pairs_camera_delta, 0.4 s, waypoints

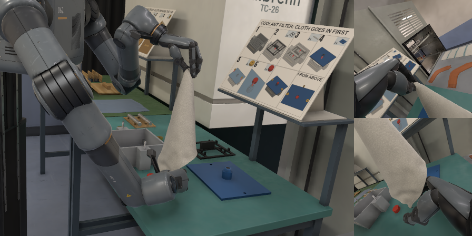R -39 180 1138, -45 15 88, 89 -3 46, 52, tips 17 12 124, 27 81 125, 6 80 125, -16 81 121. L 43 -131 1093, 33 93 17, -92 27 29, 0, tips 14 -43 123, 24 -50 125, 6 -50 126, -13 -48 121. Base. Camera 1366, 10 -96 -28

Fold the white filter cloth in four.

R: position x=-5 y=-1 z=+9 grip=-13 thumb thumb_x=+0 thumb_y=+6 thumb_z=+0 index index_x=+0 index_y=-8 index_z=+0 middle middle_x=+0 middle_y=-8 middle_z=+0 ring ring_x=+0 ring_y=-8 ring_z=+0 | L: position x=+0 y=+0 z=+0 rotation rx=+0.0 ry=-0.1 rz=+0.0 grip=+1 thumb thumb_x=+9 thumb_y=-35 thumb_z=-18 index index_x=-2 index_y=+22 index_z=-11 middle middle_x=+0 middle_y=+13 middle_z=-7 ring ring_x=+0 ring_y=+0 ring_z=+0 | base forward=+0 left=+0 turn_left=+0.0
